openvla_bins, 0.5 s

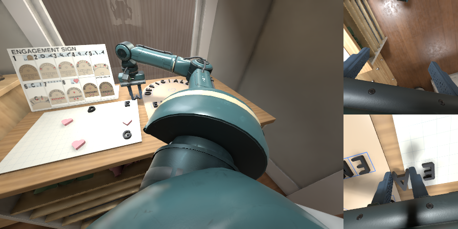R -180 -92 589, 1 76 65, -96 20 -22, 31. L -386 137 -71, 0 76 65, -31 61 -73, 110. Base. Head -72 40. Camera 1195, 0 -76 -64

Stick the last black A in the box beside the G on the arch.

242 116 144 129 125 125 0 128 128 128 128 128 128 255 128 128 128 128 128
